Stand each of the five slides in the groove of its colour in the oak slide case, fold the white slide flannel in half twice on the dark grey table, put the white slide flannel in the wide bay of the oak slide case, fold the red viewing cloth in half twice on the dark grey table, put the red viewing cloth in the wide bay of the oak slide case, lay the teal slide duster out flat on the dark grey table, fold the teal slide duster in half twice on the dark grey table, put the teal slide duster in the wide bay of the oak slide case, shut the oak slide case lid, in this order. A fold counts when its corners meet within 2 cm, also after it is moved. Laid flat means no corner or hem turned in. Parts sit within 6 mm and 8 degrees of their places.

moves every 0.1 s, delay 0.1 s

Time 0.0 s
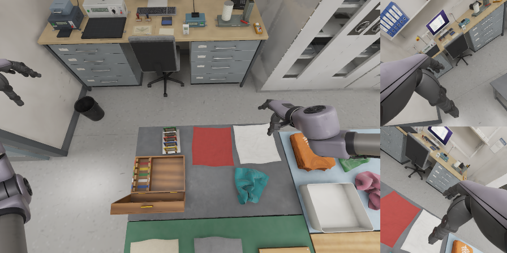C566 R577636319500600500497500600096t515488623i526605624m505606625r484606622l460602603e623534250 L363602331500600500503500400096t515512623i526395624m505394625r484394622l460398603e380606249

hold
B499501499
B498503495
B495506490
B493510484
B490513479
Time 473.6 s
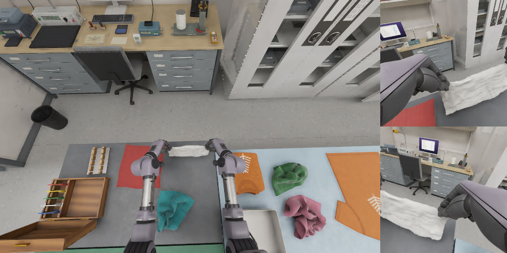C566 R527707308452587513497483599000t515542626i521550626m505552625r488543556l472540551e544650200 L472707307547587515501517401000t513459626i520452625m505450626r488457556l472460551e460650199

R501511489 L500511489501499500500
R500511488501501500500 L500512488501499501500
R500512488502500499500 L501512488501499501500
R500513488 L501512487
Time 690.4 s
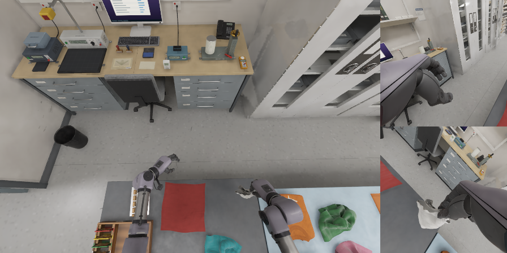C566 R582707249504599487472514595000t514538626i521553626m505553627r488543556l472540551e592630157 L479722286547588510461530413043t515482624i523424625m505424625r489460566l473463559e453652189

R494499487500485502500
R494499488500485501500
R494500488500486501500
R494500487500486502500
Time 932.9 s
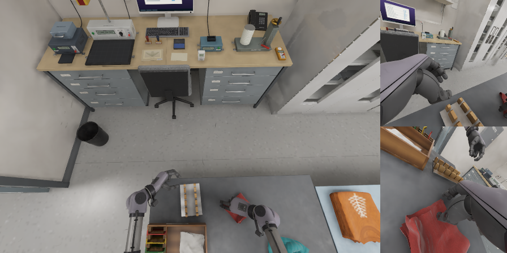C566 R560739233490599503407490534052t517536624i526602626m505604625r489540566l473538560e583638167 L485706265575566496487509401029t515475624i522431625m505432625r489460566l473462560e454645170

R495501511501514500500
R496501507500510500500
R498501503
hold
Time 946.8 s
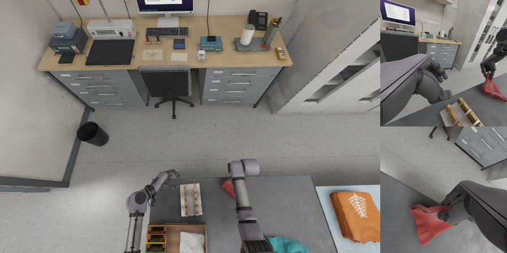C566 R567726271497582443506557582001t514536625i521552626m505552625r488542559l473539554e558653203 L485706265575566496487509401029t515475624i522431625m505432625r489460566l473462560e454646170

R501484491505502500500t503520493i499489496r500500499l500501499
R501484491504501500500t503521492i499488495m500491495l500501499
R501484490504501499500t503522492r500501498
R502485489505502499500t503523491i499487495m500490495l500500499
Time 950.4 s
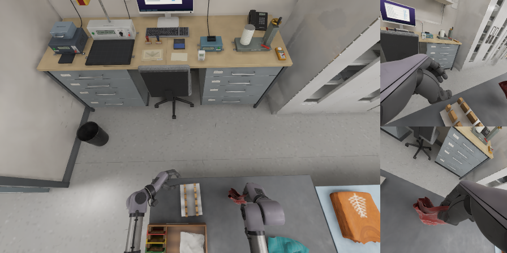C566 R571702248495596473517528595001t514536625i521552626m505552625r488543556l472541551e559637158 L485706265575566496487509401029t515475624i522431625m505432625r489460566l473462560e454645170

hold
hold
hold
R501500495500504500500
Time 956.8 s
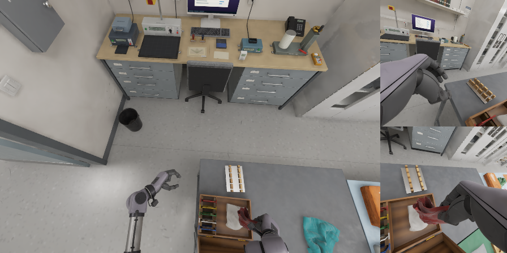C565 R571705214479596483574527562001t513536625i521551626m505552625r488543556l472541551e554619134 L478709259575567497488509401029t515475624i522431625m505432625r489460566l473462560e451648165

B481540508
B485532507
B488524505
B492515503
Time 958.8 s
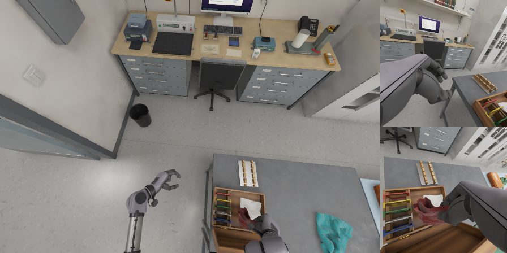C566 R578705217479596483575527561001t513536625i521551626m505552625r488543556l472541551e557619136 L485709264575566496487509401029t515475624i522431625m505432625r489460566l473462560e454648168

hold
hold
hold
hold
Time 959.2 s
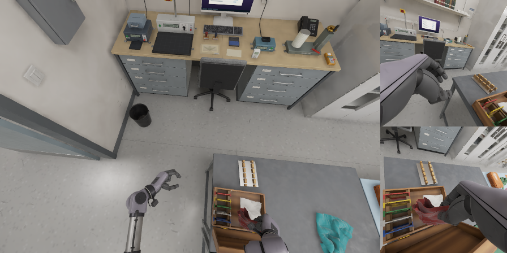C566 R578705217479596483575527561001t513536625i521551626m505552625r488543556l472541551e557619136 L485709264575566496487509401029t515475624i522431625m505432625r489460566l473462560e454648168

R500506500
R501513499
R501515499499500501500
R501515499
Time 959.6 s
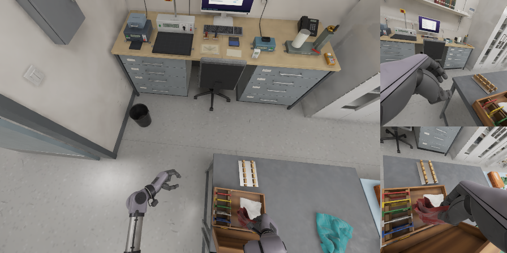C566 R578709217479596483575527561001t513536625i521551626m505552625r488543556l472541551e558620137 L485709264575567496487509401029t515475624i522431625m505432625r489460566l473462560e454648168

R501515500
R501515500
R501514500499500501500
R501515500
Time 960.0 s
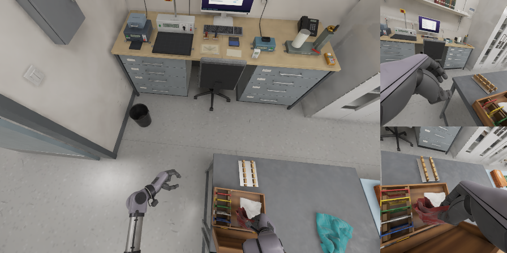C566 R579714216478596482574528560001t513536625i521551626m505552625r488543556l472541551e560622139 L485709264575567496487509401029t515475624i522431625m505432625r489460566l473462560e454648168

R501515499
R501514499
R501514500499500501500
R501514501
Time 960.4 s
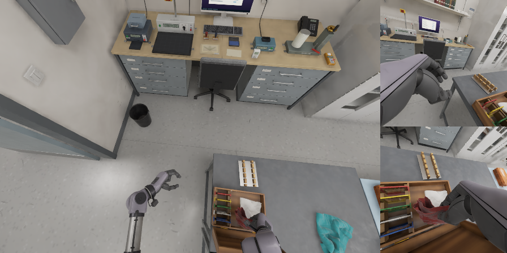C566 R579721216477595481574530560001t513536625i521551626m505552625r488543556l472541551e561625141 L485709264575567496487509401029t515475624i522431625m505432625r489460566l473462560e454648168

R504512503499500501500
R508509506499500501500
R510507508499500501500
R510508507498500502500
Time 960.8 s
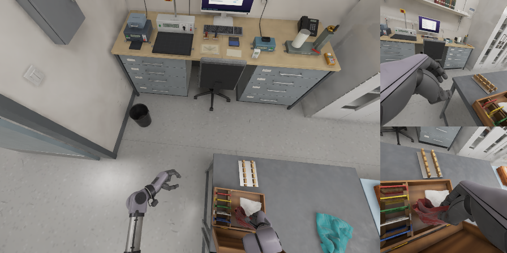C566 R581726218475595480574532560001t513536625i521551626m505552625r488543556l472541551e564628144 L485709264575566496487509401029t515475624i522431625m505432625r489460566l473462560e454648168

R509508508498500502500
R510508508499500502500
R509509508499500502500
R509508508498500501500
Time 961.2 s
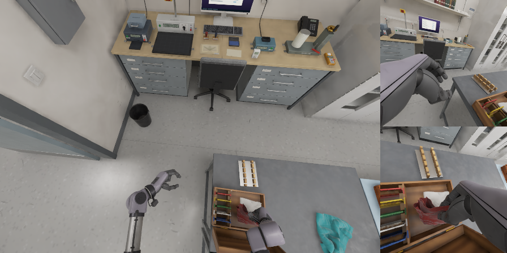C566 R585730221472593478572536559001t513536625i521551626m505551625r488543556l472541551e571631148 L485709264575567496487509401029t515475624i522431625m505432625r489460566l473462560e454648168

R509508508498500501500
R509509507499500502500
R510510507499500502500
R509509507499500502500
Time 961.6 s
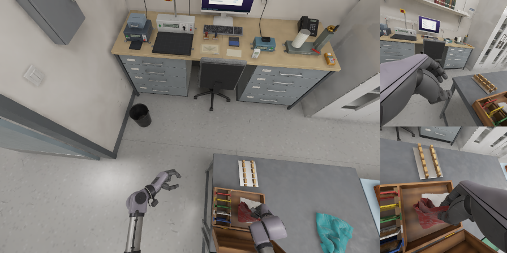C566 R589733224470592476572539558001t513536625i521551626m505551625r488543556l472541551e576634153 L485709264575566496487509401029t515475624i522431625m505432625r489460566l473462560e454648168

R509509508498500502500
R509509507
R509510508499500501500
R508510506499500502500
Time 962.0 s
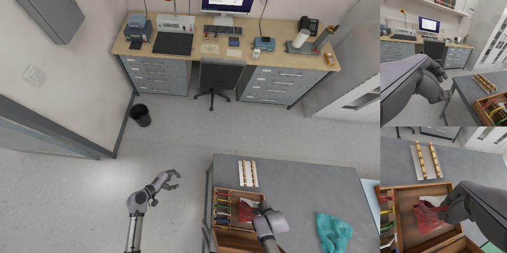C566 R593738227467591474571542557001t513536625i521551626m505551625r488543556l472541551e580637158 L485709264575566496487509401029t515475624i522431625m505432625r489460566l473462560e454648168

R505505505499500501500
R502501501
hold
hold
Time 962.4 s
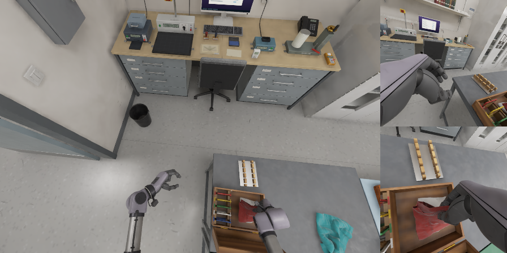C566 R595740229466590472570544557001t513536625i521551626m505551625r488543556l472541551e582639161 L485709264575567496487509401029t515475624i522431625m505432625r489460566l473462560e454648168

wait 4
R501502501
R503504502500500501500
R504505503499500501500
R505505503
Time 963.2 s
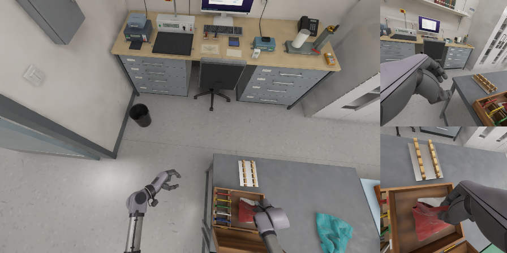C566 R595741229466590473570544557001t513536625i521551626m505551625r488543556l472541551e583639162 L485709264575567496487509401029t515475624i522431625m505432625r489460566l473462560e454648168

R505506503
R506506503500500501500
R506507503499500501500
R507507503499500501500
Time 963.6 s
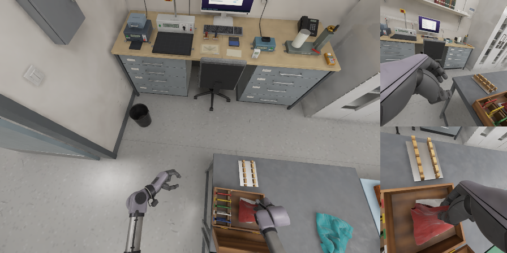C566 R597743231465589472569545556001t513536625i521551626m505551625r488543556l472541551e584640165 L485709264575567496487509401029t515475624i522431625m505432625r489460566l473462560e454648168

R506508504499500501500
R507508503
R506507503499500501500
R506507503
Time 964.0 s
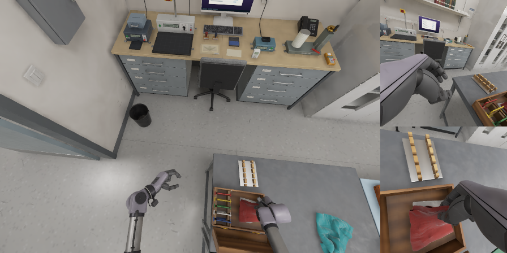C566 R600747232464588470569547555001t513536625i521551626m505551625r488543556l472541551e585642169 L485709264575566496487509401029t515475624i522431625m505432625r489460566l473462560e454648168

R506507503499500501500
R505507503
R505507503
R505507501500500501500
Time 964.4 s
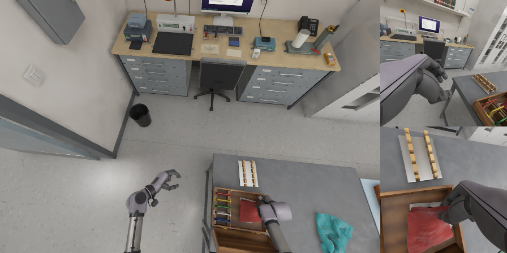C566 R603750233462587469568549555001t513536625i521551626m505551625r488543556l472541551e587643173 L485709264575566496487509401029t515475624i522431625m505432625r489460566l473462560e454648168

R504506502
R504504502499500500500
R502502501499500500500
hold
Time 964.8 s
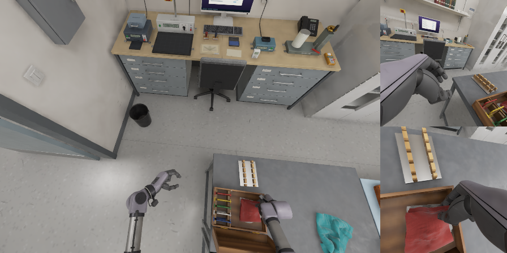C566 R604752234461587469567550555001t514536625i521551626m505551625r488543556l472541551e587644176 L485709264575566496487509401029t515475624i522431625m505432625r489460566l473462560e454648168

hold
hold
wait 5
R499501501
R498502501
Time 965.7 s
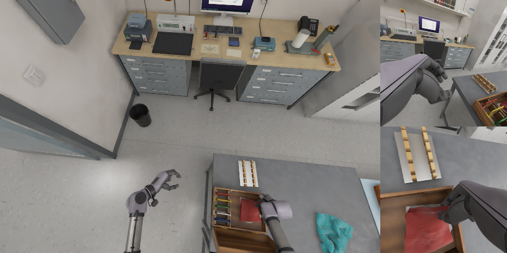C566 R605752234461587469567550555001t514536625i521551626m505551625r488543556l472541551e587644176 L485709264575566496487509401029t515475624i522431625m505432625r489460566l473462560e454648168

R497503502
hold
R498501501
hold
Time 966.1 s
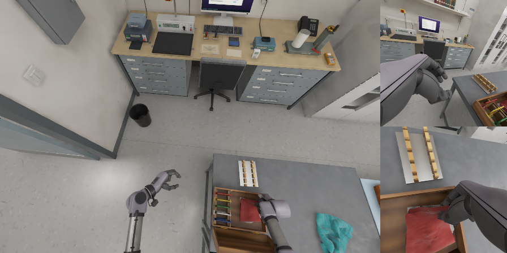C566 R604753235461587469567550555001t513536625i521551626m505551625r488543556l472541551e586645177 L485709264575567496487509401029t515475624i522431625m505432625r489460566l473462560e454648168

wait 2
Rt504523492i499488495m500491495
Rt503515494i500495497m500497497r500499502l500499502
Rt502501498i501508500m500509499r500499505l501498505
Rt501490500i502516500m500516500r500498509l500499506
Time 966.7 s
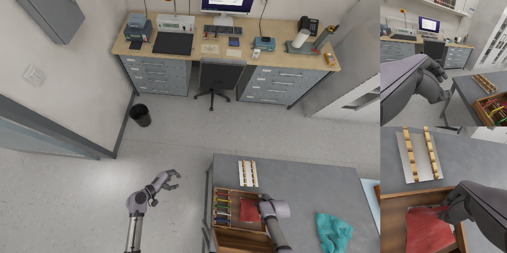C566 R603753235461587469567550555001t514536625i521552626m505552625r488542556l472540552e586645177 L485709264575566496487509401029t515475624i522431625m505432625r489460566l473462560e454648168

Rt501487501i501515500m500516501r500498508l501498506
R502501501t500489501i501511499m500518502
Ri500504500m500517502
Rt500499500i500501500m500516502
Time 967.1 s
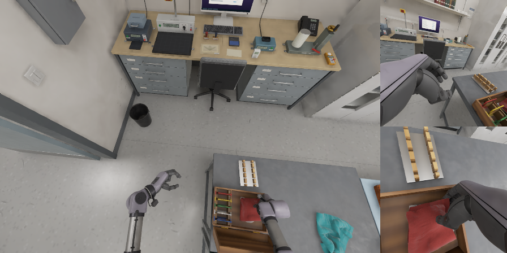C566 R603753234462587469568549555024t515526625i522568625m505561624r489540565l473538559e586645177 L485709264575567496487509401029t515475624i522431625m505432625r489460566l473462560e454648168

Rm500514501
Rm500512501
Rm500511501
R503501502
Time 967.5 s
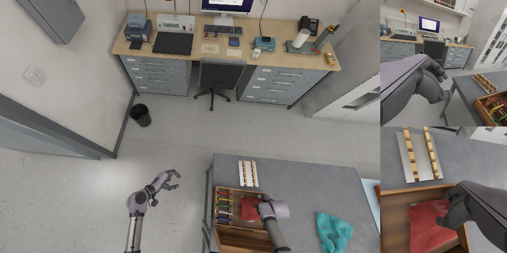C566 R603753234463588469568548555030t515525625i522569625m505570625r489540566l473537559e585645176 L485709264575567496487509401029t515475624i522431625m505432625r489460566l473462560e454648168

R503500502
Rm500507501
R503499502m500505501
Rm500504500
R502499502m500502500
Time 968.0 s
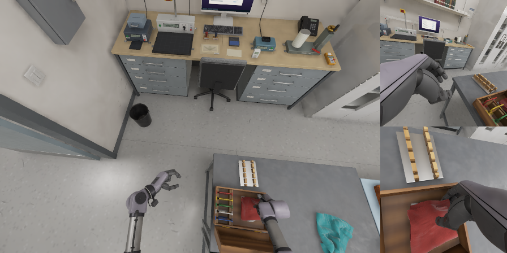C566 R603753234462587469568549555032t515525625i522569625m505574626r489540566l473537559e586645176 L485709264575567496487509401029t515475624i522431625m505432625r489460566l473462560e454648168

R502498501m500501500
Rm500500499
Rm500498500
Rm500498500
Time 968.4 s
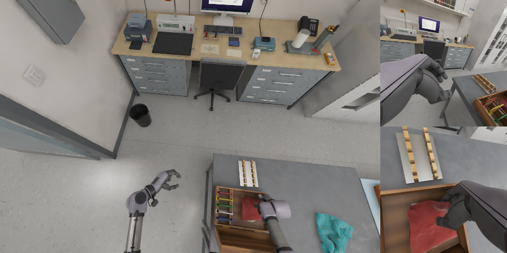C566 R604752234462587469567550555032t515525625i522569625m505574626r489540566l473537559e586645176 L485709264575566496487509401029t515475624i522431625m505432625r489460566l473462560e454648168

Rm500497500
Rm500496500
R500499501
R500497501
R500494501501500499500
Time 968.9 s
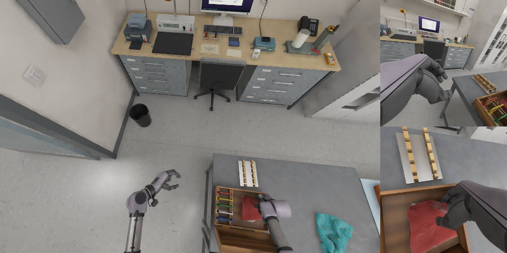C566 R604752235461587469567550555030t515525625i522569625m505569626r489540566l473537559e586645176 L485709264575566496487509401029t515475624i522431625m505432625r489460566l473462560e454648168

R500493501
R501492501501500498500
R503492503502500498500
R504492504502500498500
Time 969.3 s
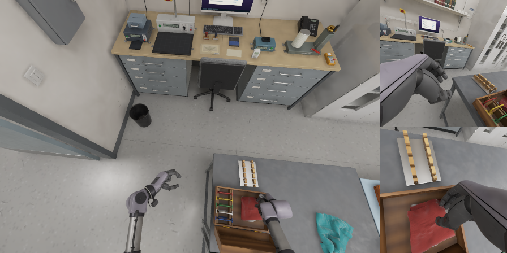C566 R604749235464588470569547555030t515525625i522569625m505569626r489540566l473537559e587644174 L485709264575566496487509401029t515475624i522431625m505432625r489460566l473462560e454648168

R506492505501500498500
R507492506501500498500
R507493506502500498500
R507493506502500498500
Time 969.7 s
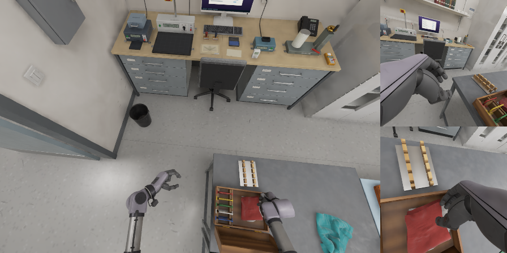C566 R607746238466590472570544556030t515525625i522569625m505569626r489540566l473537559e589642173 L485709264575566496487509401029t515475624i522431625m505432625r489460566l473462560e454648168

R506493507502500498500
R507493507502500498500
R507493506502500498500
R507493506502500498500
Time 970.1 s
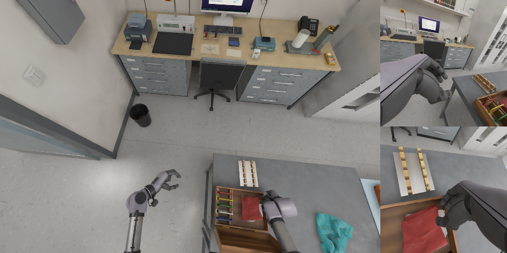C566 R610743241469592475571540558030t515525625i522569625m505569626r489540566l473537559e591642173 L485709264575566496487509401029t515475624i522431625m505432625r489460566l473462560e454648168

R506494507501500498500
R506495507501500498500
R506495506502500498500
R506495505
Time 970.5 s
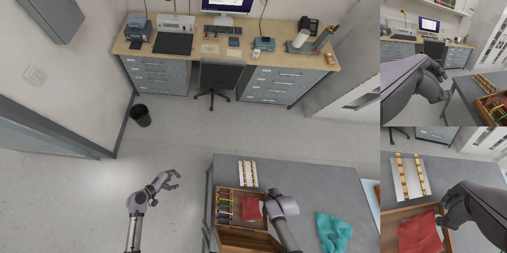C566 R613740244472593477572537559030t515525625i522569625m505569626r489540566l473537559e593641173 L485709264575566496487509401029t515475624i522431625m505432625r489460566l473462560e454648168

R506496505501500499500
R505497505501500498500
hold
hold
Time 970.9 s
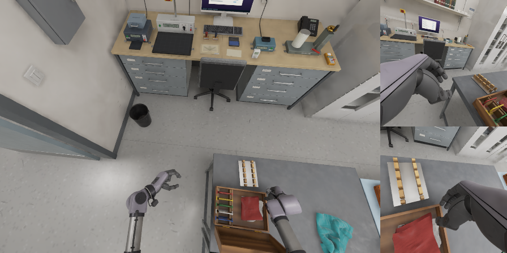C566 R615738246474594478573534559030t515525625i522569625m505569626r489540566l473537559e594640174 L485709264575566496487509401029t515475624i522431625m505432625r489460566l473462560e454648168

hold
R501498500502498502500t500499500i500501500m500501500 L500501501502503501500t500502500i500498500m500497500
R502496499503495503500t500495500i500505500m500505500 L499503501504505503500t500505500i501494500m500494500
R503495499504493503500t500492500i501508500m500508500 L499504501505507504500t500509500i501491500m500491500
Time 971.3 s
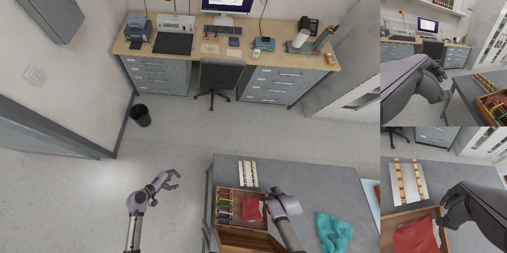C566 R615738246473594479571534561031t515524625i523570625m505570626r489540566l473537559e595640173 L485709264574567495484511402031t515476624i523430625m505430625r489460566l473462560e454648169

R502495498505493504500t500490500i501509500m500510500 L498504501505508504500t500510500i501490500m500490500
R502495498506492504500 L498504502506509504500t500509500i501492500m500492500
R504494498506491504500 L498505502506509504500m500495500
R503494498506491505500 L498505502506510505500
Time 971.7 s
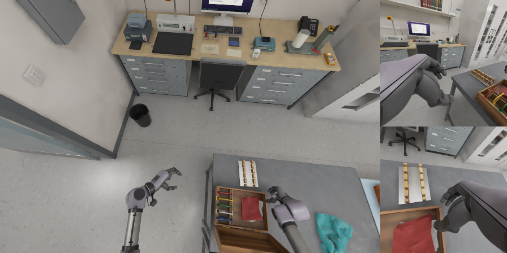C566 R616736245470594483562533572051t515514625i523579625m505580626r489540566l473537559e600635170 L484711264569572492471518406054t515488624i524418625m505419625r489460566l473462560e451649172

R503494498506491505500i500501500 L498505502507510505500
R503495497506490505500 L498506501507511505500
R503495496506490505500 L498506502508511506500
R504494497507489506500 L498506502508512506500
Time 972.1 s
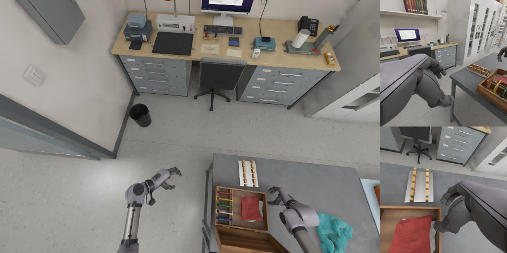C566 R617733244465593487548530583052t515513625i524580625m505581626r489540566l473537559e607630169 L483714265561578490455524414056t515489624i524417625m505417625r489460566l473462560e449651176

R503495496507489506500 L498507502508512506500
R503495496507489506500 L498507502508511506500
R503495495507489506500 L498506501508511506500
R503495495507489506500 L499506502508512506500
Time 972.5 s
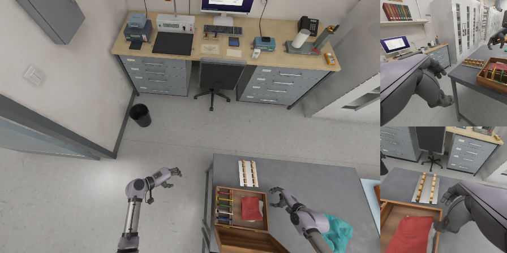C566 R618731243459591490531524592052t515513625i524580625m505581626r489540566l473537559e615624170 L482717266552585490439529426056t515489624i524417625m505417625r489460566l473462560e449652180

R502496495507489506500 L499507502507512506500
R502496495507489506500 L498506502507512505500
R502496495507489506500 L498506501508512506500
R501495496507489506500 L497507501508512506500
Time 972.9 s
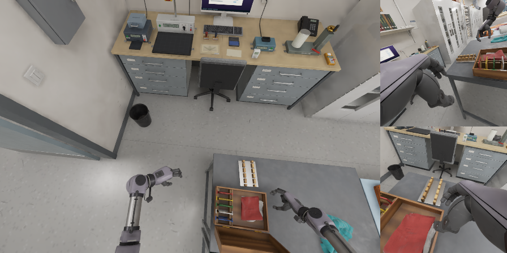C566 R619729240454588493514515598052t515513625i524580625m505581626r489540566l473537559e623617176 L481720266543590492424531443056t515489624i524417625m505417625r489460566l473462560e449653185

R501495495507489506500 L498506501508511505500
R501496494507489506500 L498506501507511505500
R501497493507490506500 L498506501507511506500
R501497494506490506500 L499505502507510506500
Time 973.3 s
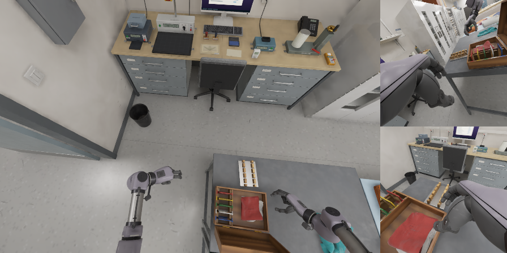C566 R620727238448585494498505600052t515513625i524580625m505581626r489540566l473537559e626617181 L480723267535594496413530460056t515489624i524417625m505417625r489460566l473462560e450654188

R501498494505491505500 L499505500507509505500
R501498494505492504500 L499505500506509504500
R500499494505492504500 L498505500505509504500
R500499495504493504500 L498504501505507504500
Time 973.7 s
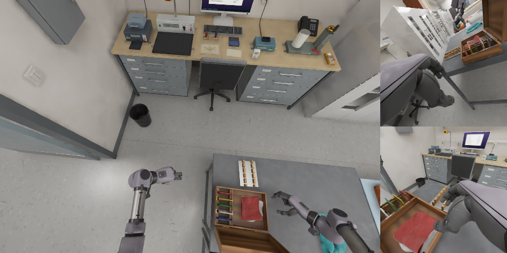C566 R620726235443582494485496599052t515513625i524580625m505581626r489540566l473537559e624621184 L479725267527596501407527476056t515489624i524417625m505417625r489460566l473462560e452654191

R501499496503494503500 L499504501504506503500
R501500497502496502500 L499503500503504502500
R500500499
hold
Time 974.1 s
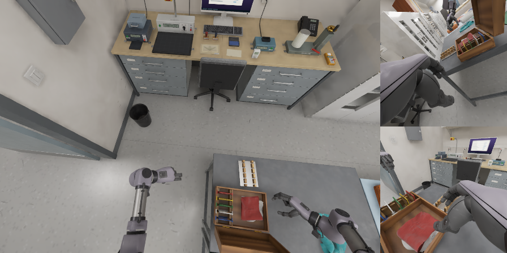C566 R620726234440580493478491597052t515513625i524580625m505581626r489540566l473537559e623624188 L478727268524597505404524484056t515489624i524417625m505417625r489460566l473462560e453654192

hold
B500499500
B499496500
B498489499
